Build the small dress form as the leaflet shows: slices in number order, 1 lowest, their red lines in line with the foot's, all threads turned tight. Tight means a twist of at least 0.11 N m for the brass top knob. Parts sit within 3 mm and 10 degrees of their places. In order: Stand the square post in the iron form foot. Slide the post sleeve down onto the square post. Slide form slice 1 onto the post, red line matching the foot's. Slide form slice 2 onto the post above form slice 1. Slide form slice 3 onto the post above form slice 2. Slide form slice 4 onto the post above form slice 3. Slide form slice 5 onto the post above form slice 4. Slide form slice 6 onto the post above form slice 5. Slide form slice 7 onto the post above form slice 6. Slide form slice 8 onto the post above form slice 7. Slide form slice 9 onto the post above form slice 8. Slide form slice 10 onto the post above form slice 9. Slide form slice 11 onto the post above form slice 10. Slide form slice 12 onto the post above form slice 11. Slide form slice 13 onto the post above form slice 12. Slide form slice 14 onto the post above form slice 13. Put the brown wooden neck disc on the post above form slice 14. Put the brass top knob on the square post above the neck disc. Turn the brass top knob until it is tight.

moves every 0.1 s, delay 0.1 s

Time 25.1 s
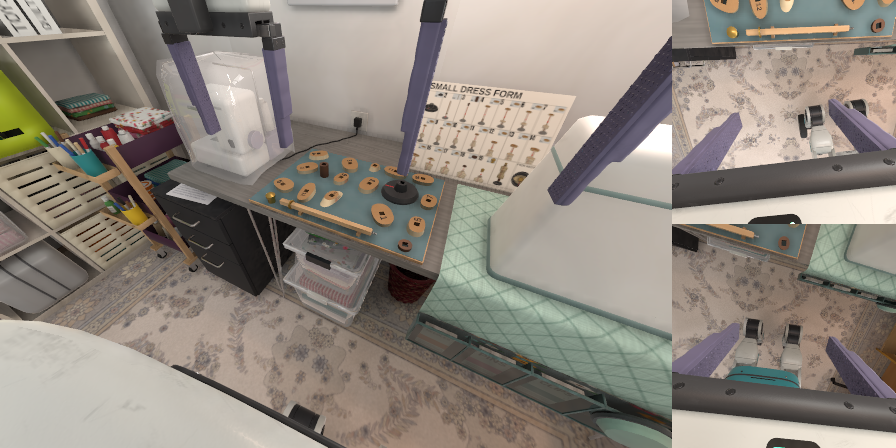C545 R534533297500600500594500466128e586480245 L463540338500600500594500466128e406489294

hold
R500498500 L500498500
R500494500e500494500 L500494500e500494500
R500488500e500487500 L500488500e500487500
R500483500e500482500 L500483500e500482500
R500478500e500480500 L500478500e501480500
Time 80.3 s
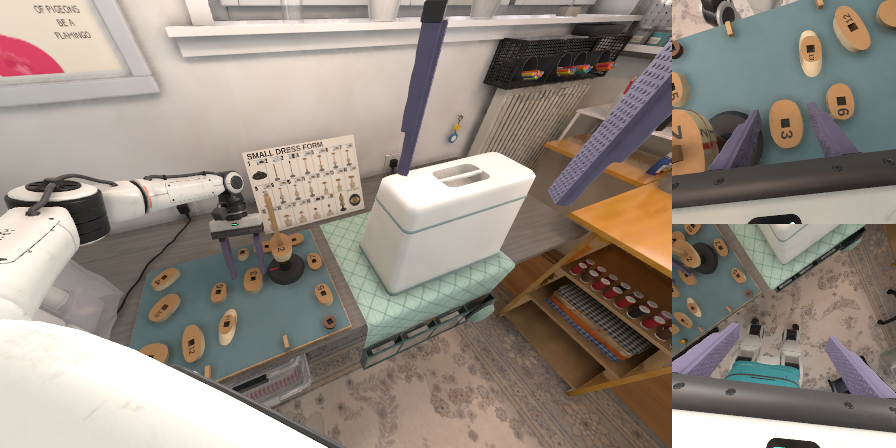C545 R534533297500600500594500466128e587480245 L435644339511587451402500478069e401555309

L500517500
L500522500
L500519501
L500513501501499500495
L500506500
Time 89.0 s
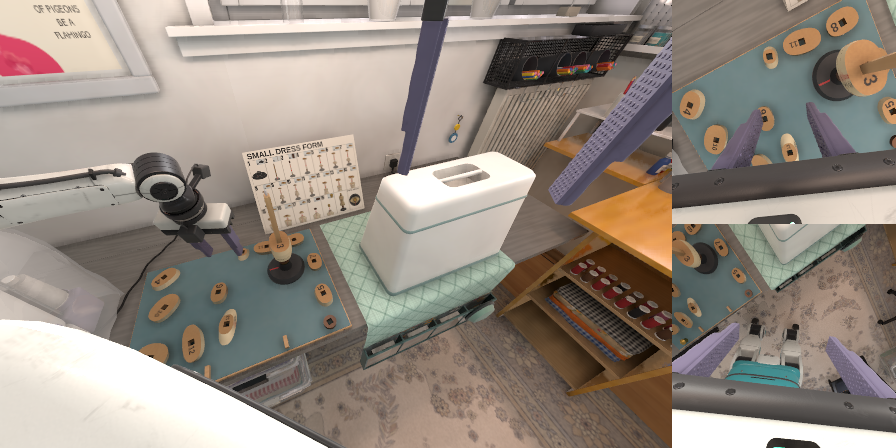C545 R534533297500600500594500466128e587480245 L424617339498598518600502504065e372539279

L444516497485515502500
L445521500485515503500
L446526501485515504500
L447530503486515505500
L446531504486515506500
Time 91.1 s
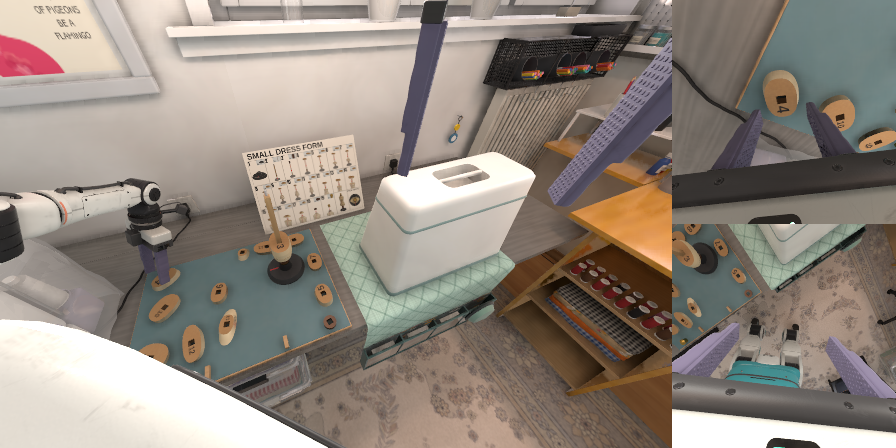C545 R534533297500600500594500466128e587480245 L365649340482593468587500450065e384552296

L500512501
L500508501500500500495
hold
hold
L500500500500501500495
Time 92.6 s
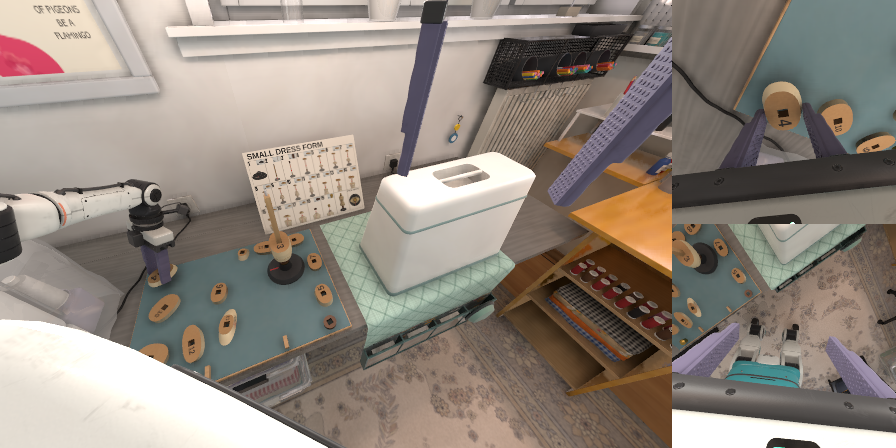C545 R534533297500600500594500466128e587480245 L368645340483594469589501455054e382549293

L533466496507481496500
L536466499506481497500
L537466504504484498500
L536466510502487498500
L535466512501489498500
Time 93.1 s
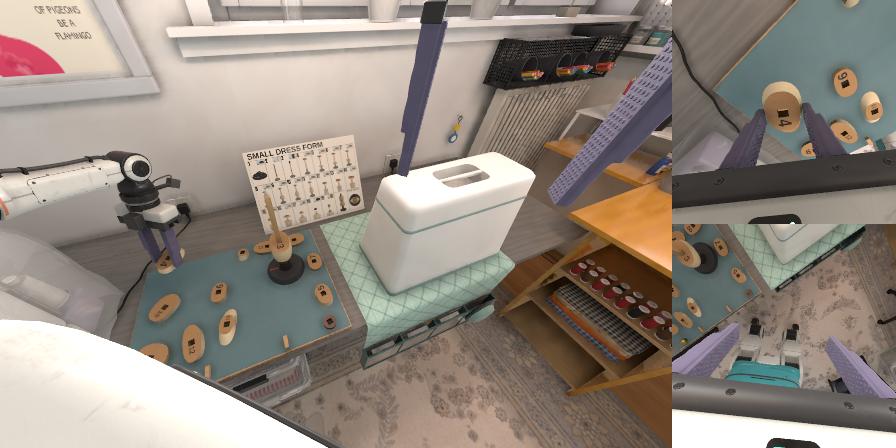C545 R534533297500600500594500466128e587480245 L387625342496597477599501485054e376542286

L535465513501490499500
L535465512501491500500
L535465510500490499500e508494513
L535464507499490499500e511493516
L534463504497490499500e512493517
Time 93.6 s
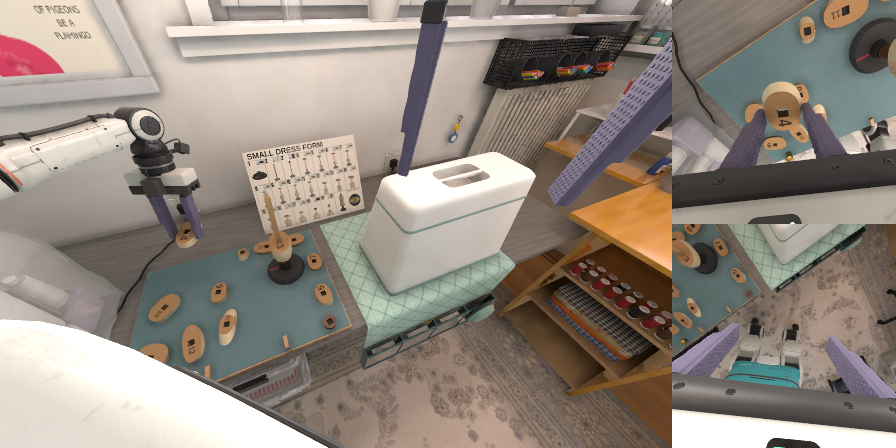C545 R534533297500600500594500466128e587480245 L406605348501597477600500505054e380540292

L535464502496490499500
L535463501495489499500
L534463500494489499500
L534463500494490498500
L533465500495490498500e517481514
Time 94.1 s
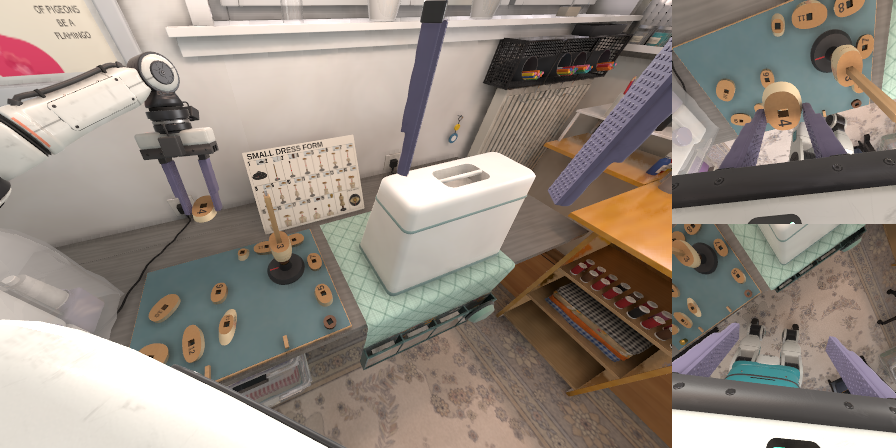C545 R534533297500600500594500466128e587480245 L425585348508595469597499525054e389536302

L528469500496491499500e514477510
L523474500497493499500e512478507
L515484500497495499500e509486505
L509491500e505492502
L504496500
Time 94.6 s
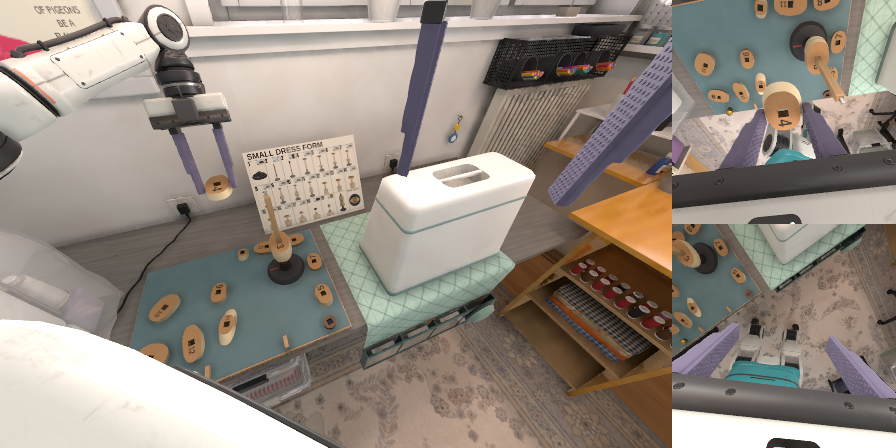C545 R534533297500600500594500466128e587480245 L436573348513593465593500536054e395526306

hold
L500500500
L500500500500499500500
hold
hold
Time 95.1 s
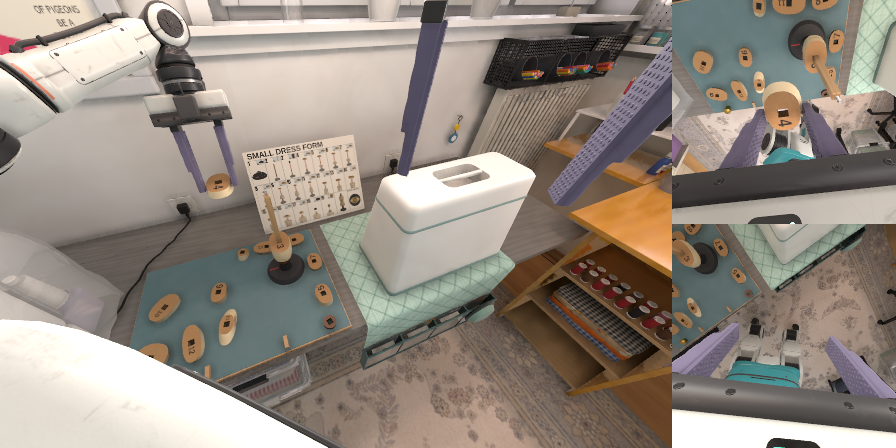C545 R534533297500600500594500466128e587480245 L437572348514593465593500537054e395526306

L505500501
L512501501
L521501503
L529501504
L534501504
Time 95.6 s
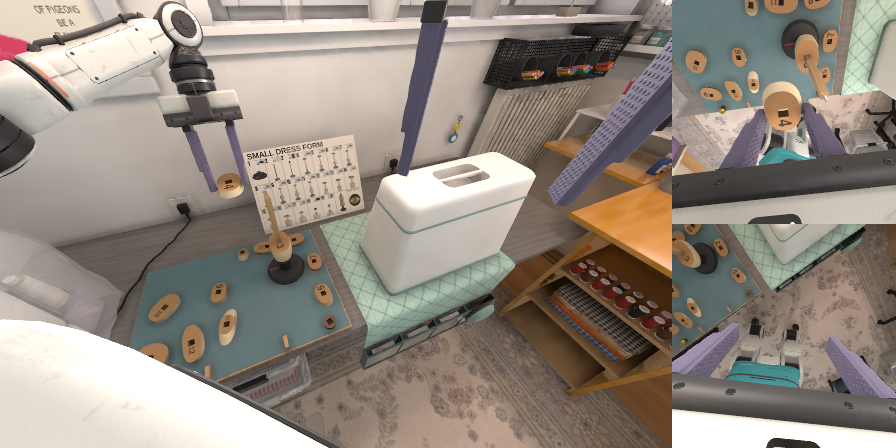C545 R534533297500600500594500466128e587480245 L445572350514593465593500537054e400525309

L534502504
L529504504
L522506503
L513509502
L505512501
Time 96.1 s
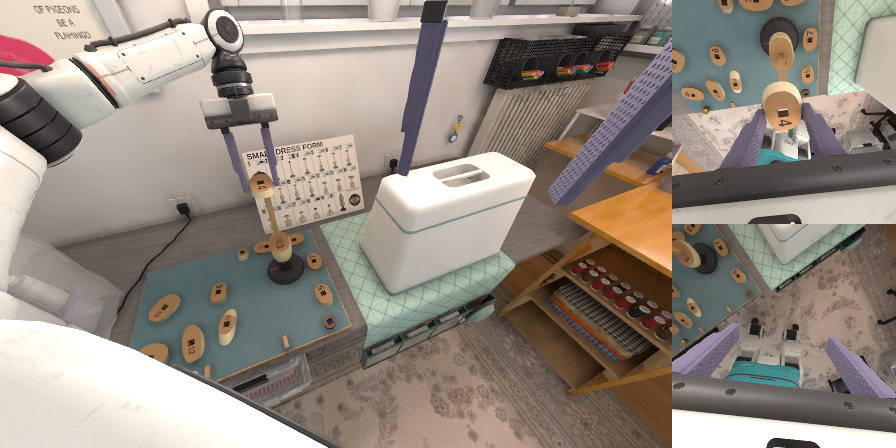C545 R534533297500600500594500466128e586480245 L459575351513593465593500537054e408526314

L501513500
L500512500
L500515500501501500500e498503500
L500522500e497503499
L499530500500500500500e497510500
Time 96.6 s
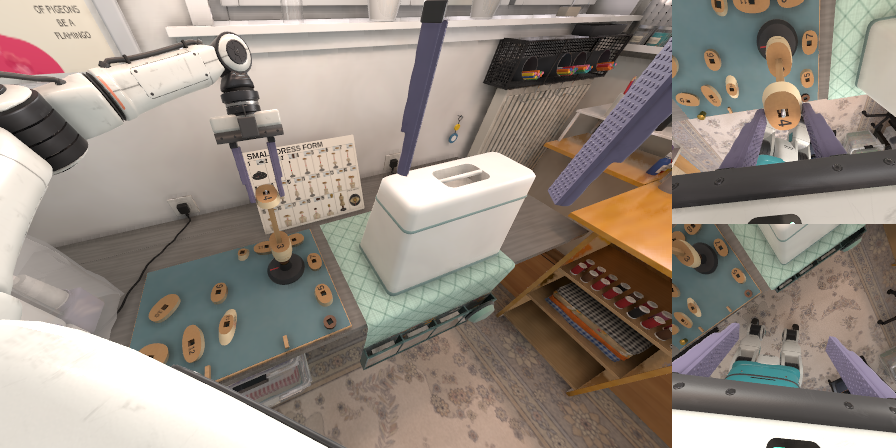C545 R534533297500600500594500466128e587480245 L460584351513593466593500536054e407528314

L499537500e497514500
L500540500
L500540500
L500540500
L500540501
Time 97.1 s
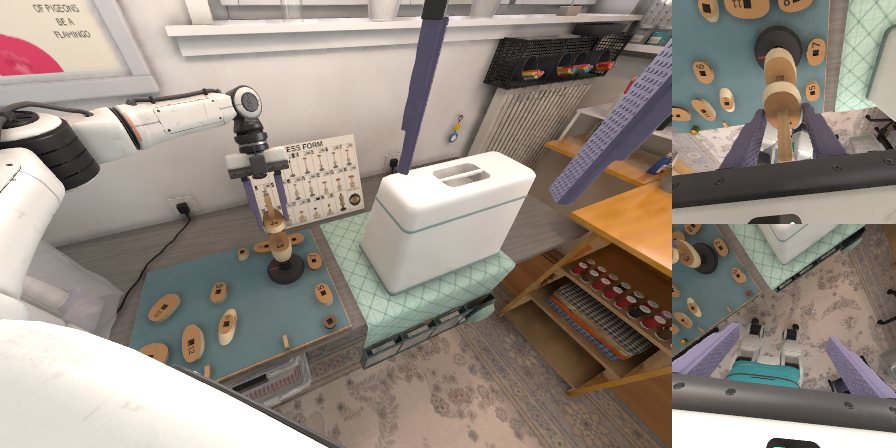C545 R534532297500600500594500466128e586480245 L460606351513593465593500536054e406537314

L500536501
L500531500
L500521500
L500511500500500500515
L500504500
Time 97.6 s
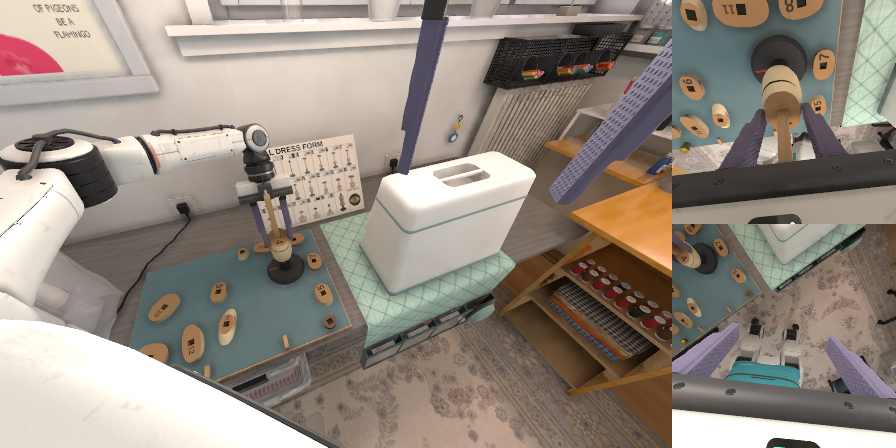C545 R534533297500600500594500466128e586480245 L460620351513593465593500536054e408543315

L500501500
L500501500
hold
hold
hold
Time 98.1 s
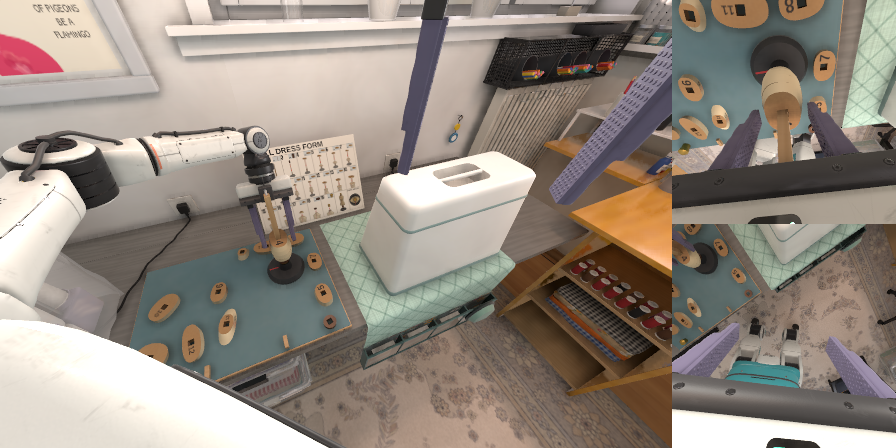C545 R534533297500600500594500466128e586480245 L460621351514593465593500536069e408543315

hold
hold
L498497505
L496494510501501500500
L495490517501503499500e510494505
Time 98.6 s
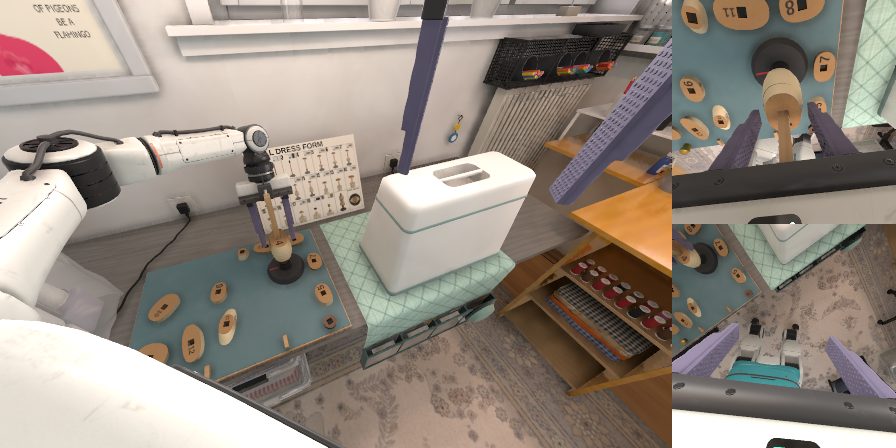C545 R534533297500600500594500466128e586480245 L459619354513593466593500536069e409543315

L496488522502506499495e516493507
L505489519505514498500e515494505
L516492512508523496500e513495505
L524495506510529495500e511496504
L528496503511533495500e508496502
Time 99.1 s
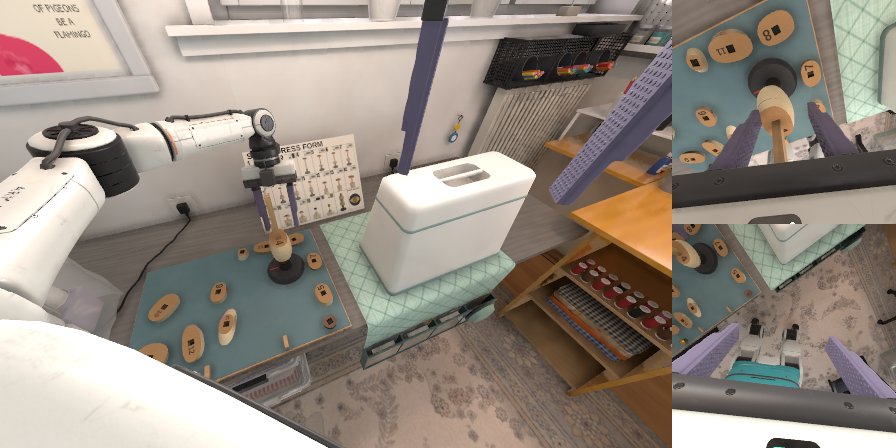C545 R534533297500600500594500466128e586480245 L464614362509596472600492502069e416540318

L531496502511535495500e512495504
L530497502510535496500e513496504
L529498502510535497500
L527500499509535498495
L522504494508535500500
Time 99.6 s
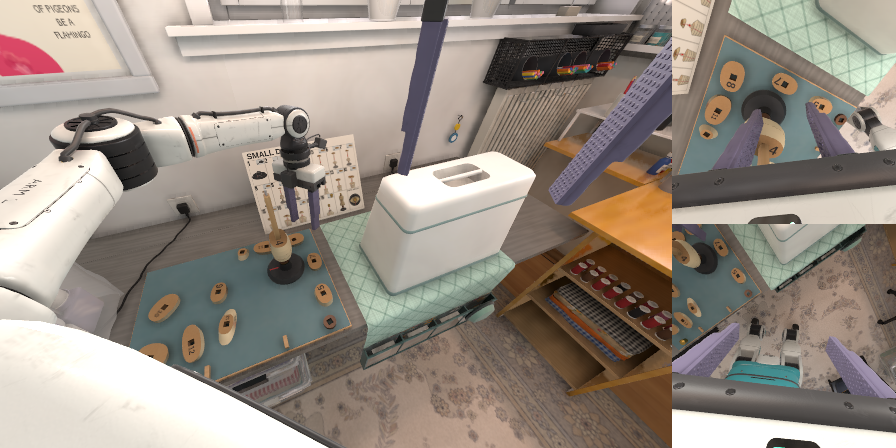C545 R534533297500600500594500466128e586480245 L480613363502599488577491437059e423538321

L516510489508536501500
L509516485507536502500e498500500
L504520482507535503500
L503521481506535504500
L503522479506536505500
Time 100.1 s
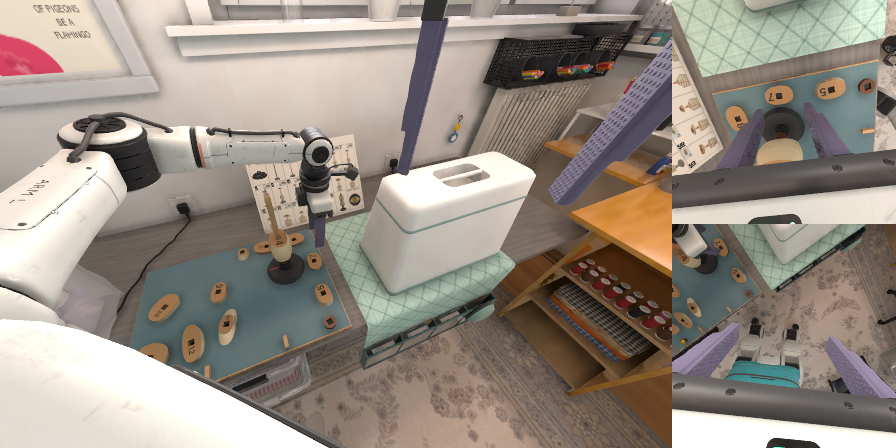C545 R534533297500600500594500466128e587480245 L485622354493600504518505402059e423539321

L504521480505536506500
L503521480504535507500e505502501
L503521479504535508500
L503521479504535510500
L504522479503534511500
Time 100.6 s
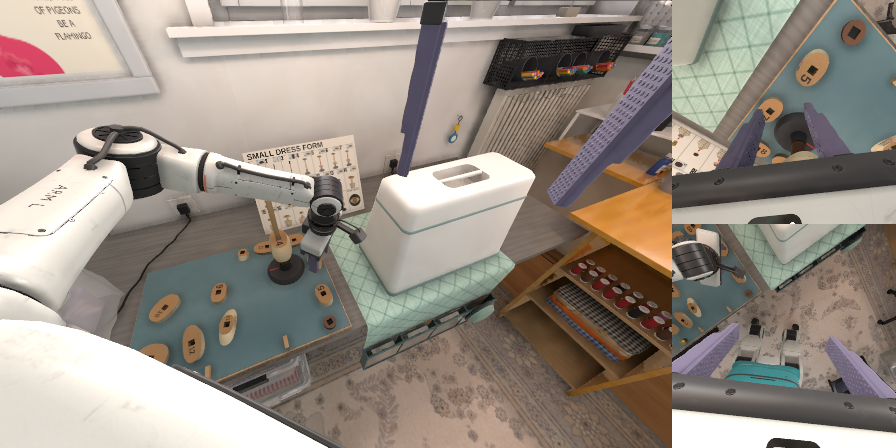C545 R534533297500600500594500466128e587480245 L487635343486597520450510414059e426542321

L503520480503533511500
L503518482503530510500e517504502
L503515485502526509500e517501502
L502510490501518506500
L501506494501510503500
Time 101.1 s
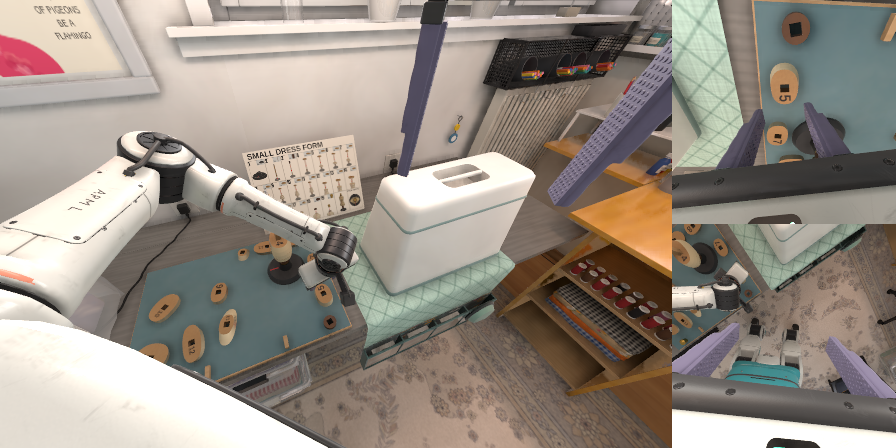C545 R534533297500600500594500466128e586480245 L489643334483593532412501452059e435544322

L500503497501505502500
L500501499
hold
hold
L500503500
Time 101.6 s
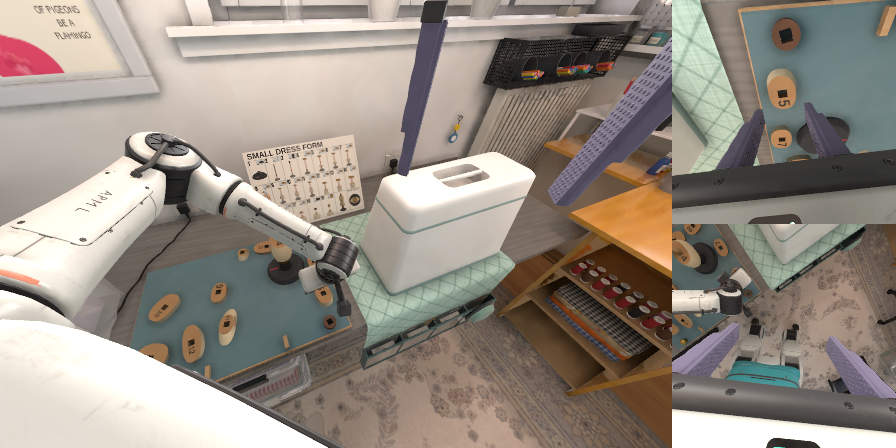C545 R534533297500600500594500466128e587480245 L489644333483593534410500456059e436545322

L500506500
L500511500
L500516500
L499518499
L499517500
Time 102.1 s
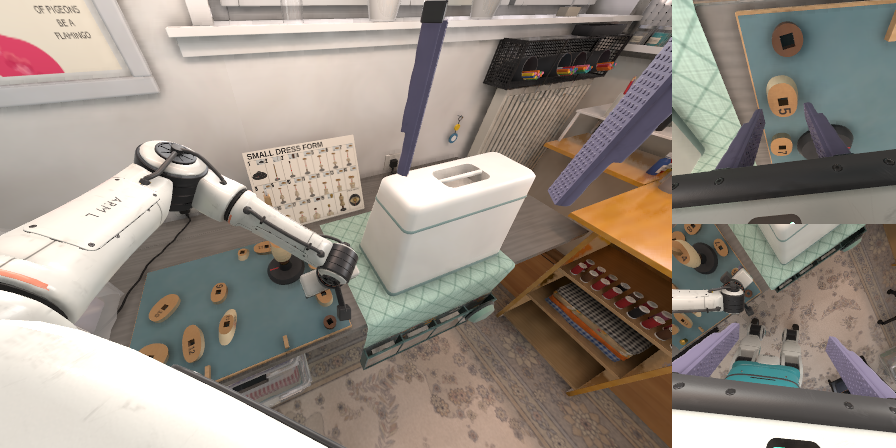C545 R534533297500600500594500466128e587480245 L489651333483593534410500456059e437549322

L500513499
L500507500500500500495
L500503500
hold
L500500500500500499495
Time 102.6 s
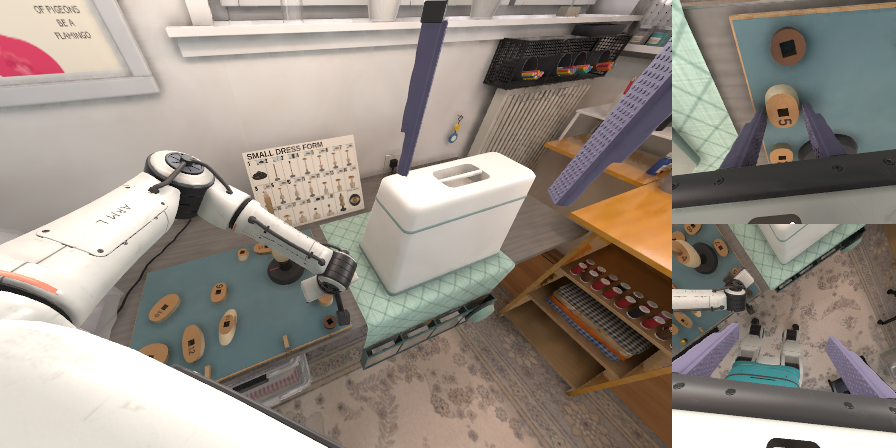C545 R534533297500600500594500466128e587480245 L489655333483593534410500456054e438551322

hold
L500500500500500500495
hold
hold
L500499500
L500492500500500500495
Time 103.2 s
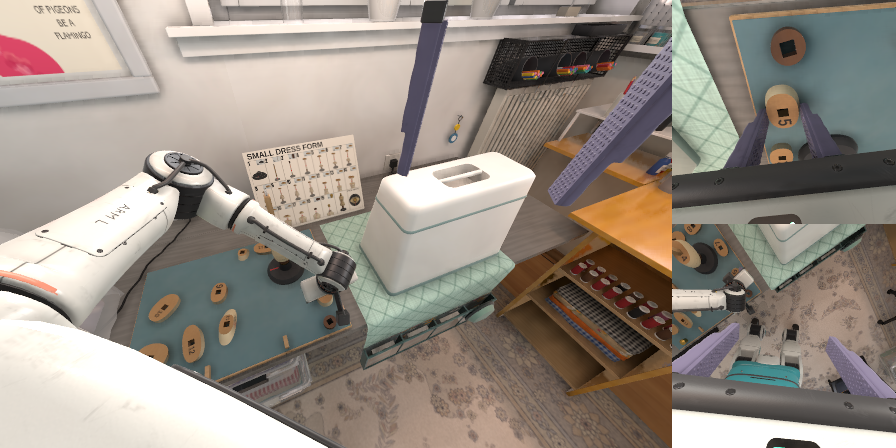C545 R534533297500600500594500466128e587480245 L489655333483593534410500456047e438551321

L500482500500499500500
L499470501499493498500
L498460503498485495500
L497455505497475492500e481476500
L497452506496467490500
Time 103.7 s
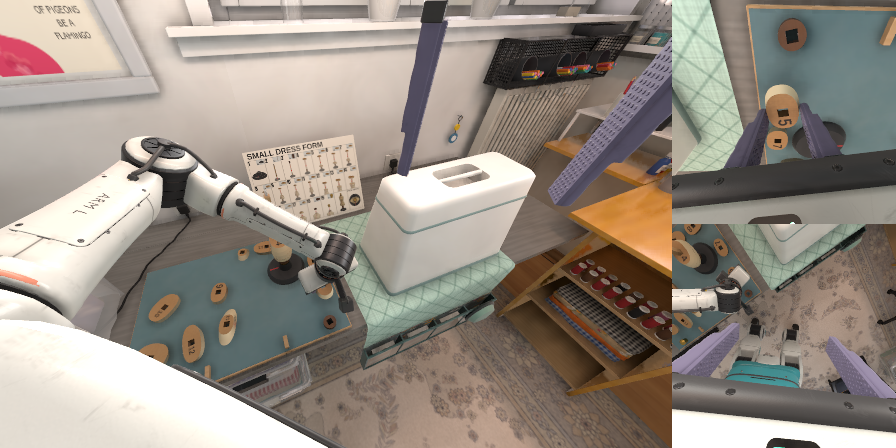C545 R534533297500600500594500466128e587480245 L488640334484594529419504442047e430542322

L497450506496464489500
L497450506496463488500
L497451506496463489500
L497451506496463491500e486481495
L497450506495463493500e490478495
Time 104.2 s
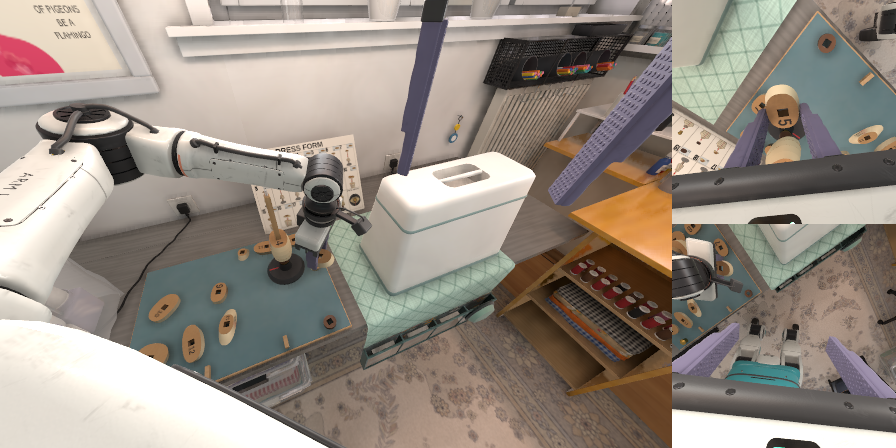C545 R534533297500600500594500466128e587480245 L487612337490599513478510403047e419532319

L497449507494463495500
L497450506493463496500
L496450506493463496500
L495452507493463497500
L493456508492463498500
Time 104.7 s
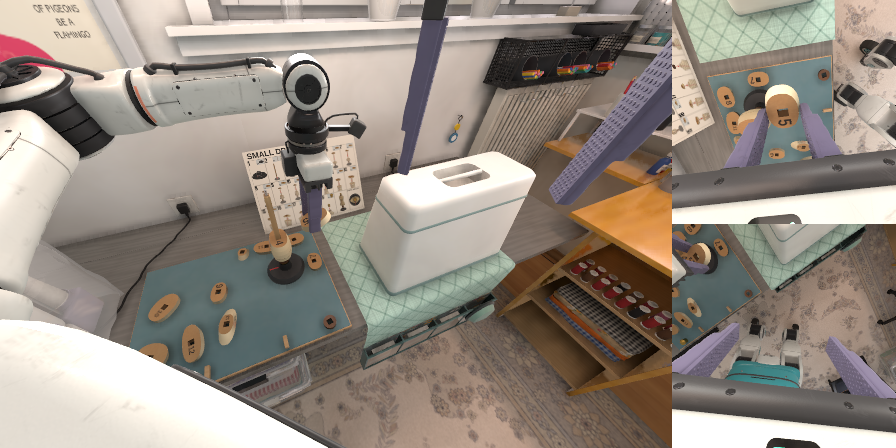C545 R534533297500600500594500466128e586480245 L485583340497600496549498413047e416522317

L485467511492463499500e496487496
L476478515492463500500e489491494
L466491519491463502500e486499494
L459500521490464503500e486504495
L456504522489464505500
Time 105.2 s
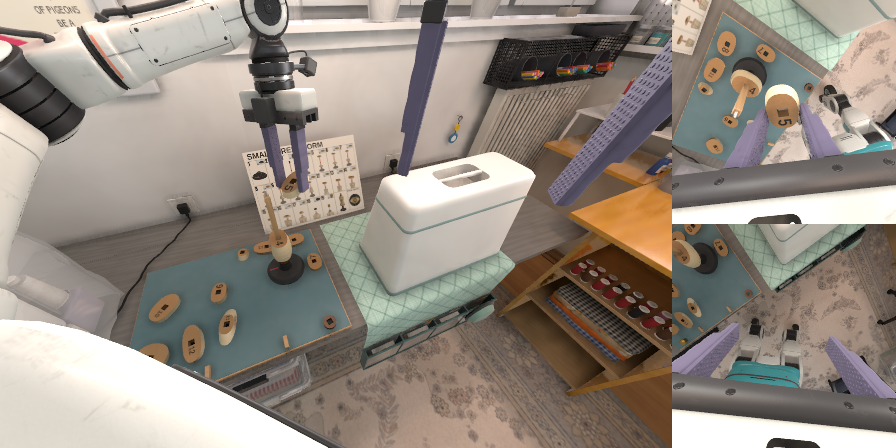C545 R534533297500600500594500466128e587480245 L472570348506598480594488468047e411520314

L456504522489465506500
L460504520490468506500
L465504517491472506500
L475503513493481505500
L486502508496489504500
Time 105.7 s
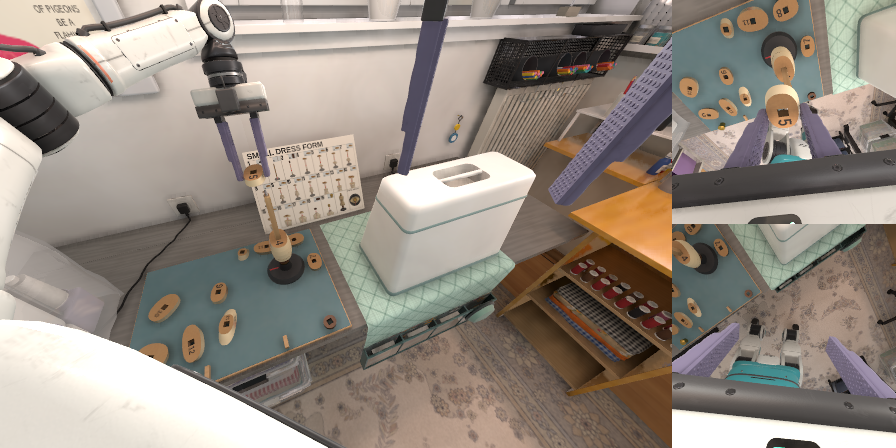C545 R534533297500600500594500466128e587480245 L450572359514593466595497530047e411522314

L494501503499495502500
hold
hold
hold
L504501498
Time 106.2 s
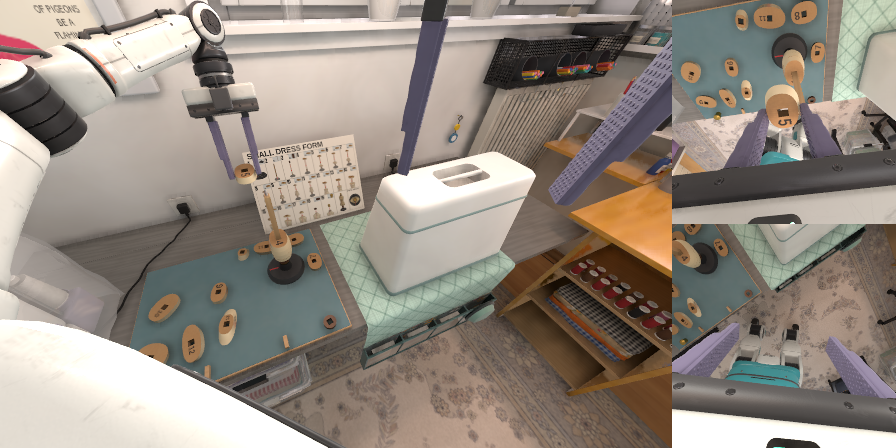C545 R534533297500600500594500466128e587480245 L447572360514593465593500536047e411522315

L509501494500500501500
L516501488e497497499
L522501484e496496498
L522503484
L518505487499500500500
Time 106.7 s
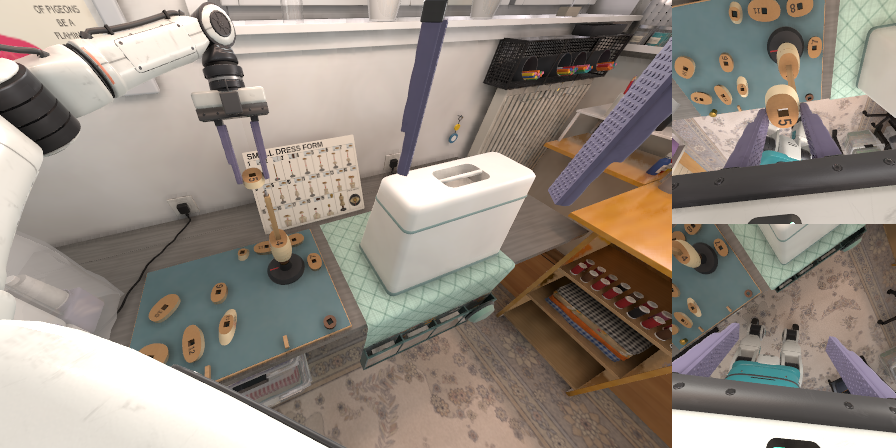C545 R534533297500600500594500466128e586480245 L455573355512593465593501536047e409522314

L511509492
L506512496
L502512499
L500512500
L499513500
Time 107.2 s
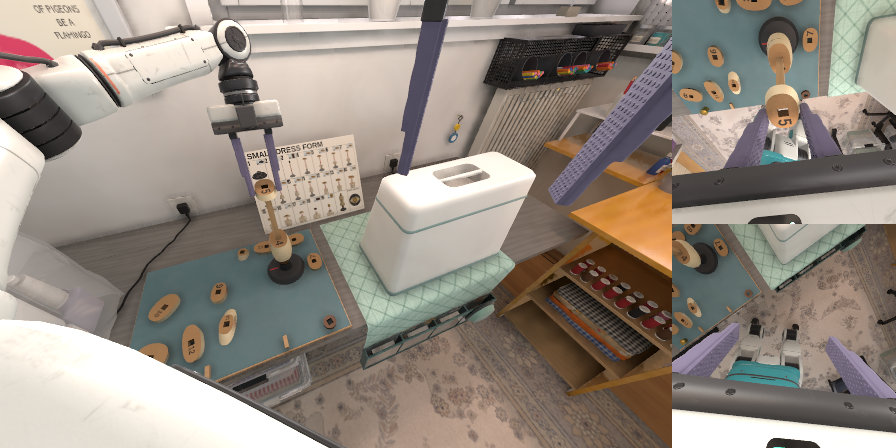C545 R534533297500600500594500466128e587480245 L460578351513593464593501536047e408524314

L500517500
L500526500
L500534500
L500538500
L500539501e500510501
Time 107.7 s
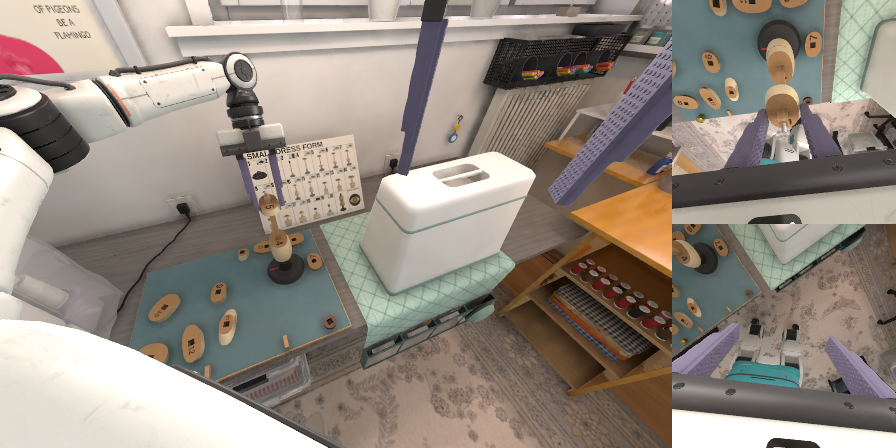C545 R534533297500600500594500466128e587480245 L460592351512593464593501536047e407531314

L500539501e500512501
L500537500e500515501
L499535500e500513500
L500530500e501510501
L500519500
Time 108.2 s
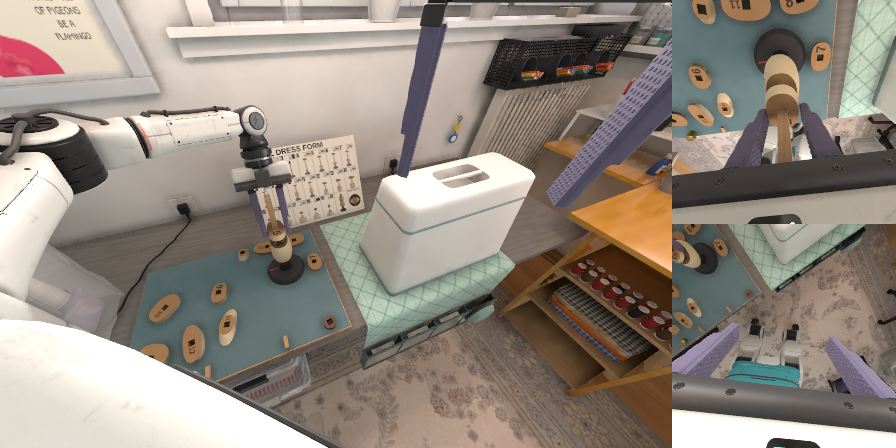C545 R534533297500600500594500466128e587480245 L460613351513593464593501536047e408538315

L500510500501500500515
hold
L500501500
hold
hold
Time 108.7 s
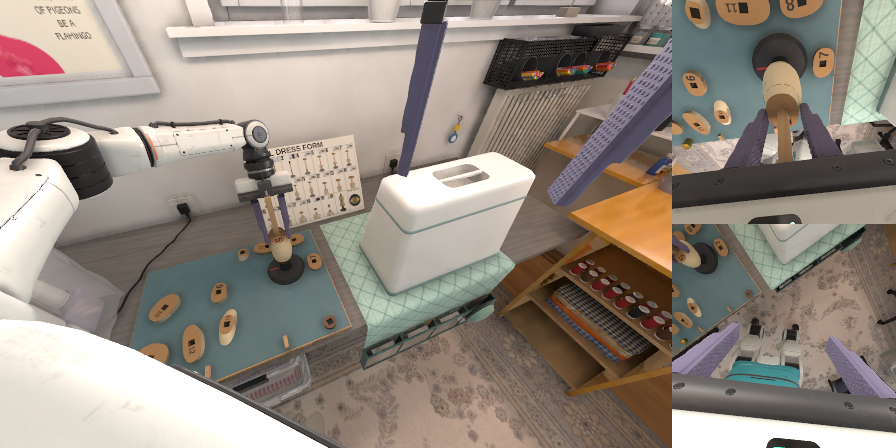C545 R534533297500600500594500466128e587480245 L460617351513593465593501536062e408539315

hold
hold
hold
L499498504
L496495510
L493490517
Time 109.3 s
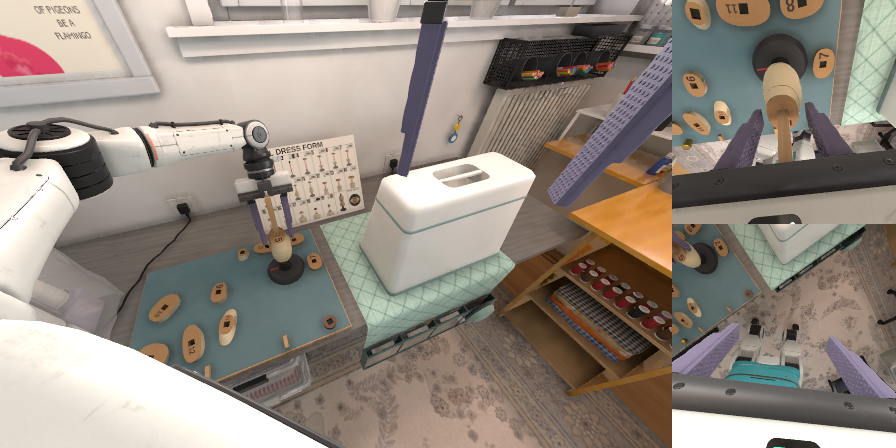C545 R534533297500600500594500466128e587480245 L459617353513593465593501536062e409539316

L487487521500500500495
L474487518500501500500
L462489511500503500500
L455495501500504500500
L454504492500504501496
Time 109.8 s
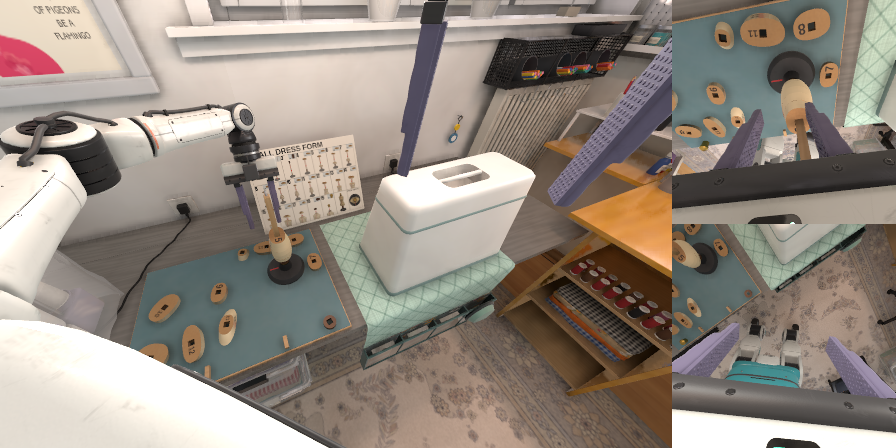C545 R534533297500600500594500466128e586480245 L448611361513593465594500535057e410538316

L459515483500504501500e470501484
L465525475500504500500e468502481
L471533469500504500500
L475538466500504500500
L476540465500504500500
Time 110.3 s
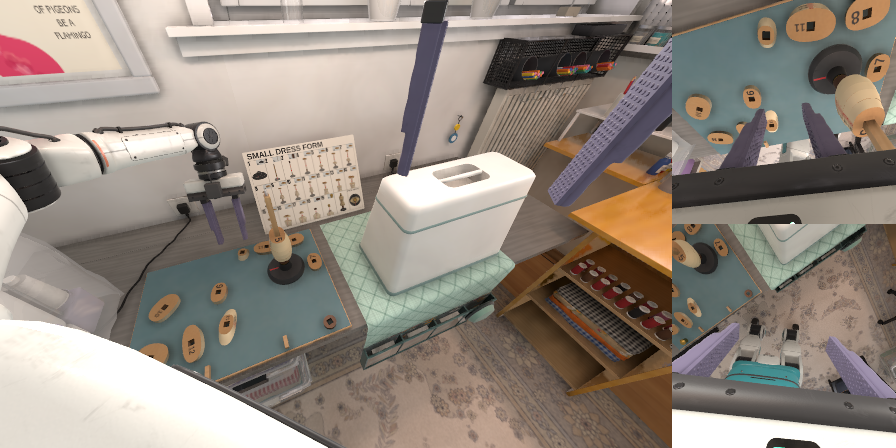C545 R534533297500600500594500466128e587480245 L425623348509593464597500526053e391540304

L476539466500504500500
L479534469500504500500
L483529474500503500500
L489520482500502499500
L493511490
